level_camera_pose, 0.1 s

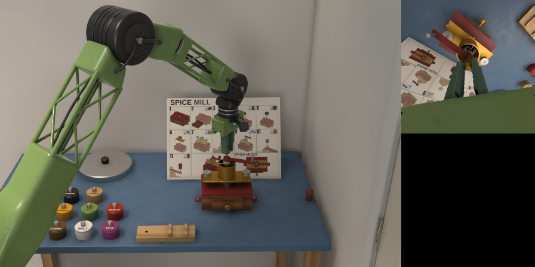R 82 814 1440, 0 100 0, -64 0 -77, 16. Base. Camera 1002, 0 46 89, 100 1 0
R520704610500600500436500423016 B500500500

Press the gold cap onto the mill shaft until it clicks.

R520705610500600500436500423000
